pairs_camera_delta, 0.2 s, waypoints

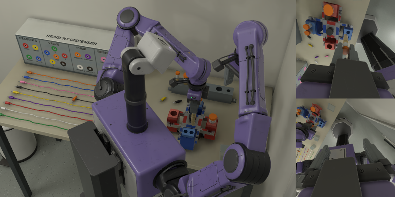R 274 -22 1190, 2 69 73, 50 62 -60, 94. L 182 36 1556, 2 68 73, -28 71 -65, 19. Base. Camera 1414, -2 -69 -72

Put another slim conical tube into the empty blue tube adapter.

R: position x=+0 y=-1 z=+1 | L: position x=-2 y=+22 z=+10 rotation rx=-0.6 ry=+0.1 rz=-0.1 grip=-8 | base forward=+0 left=+0 turn_left=+0.0
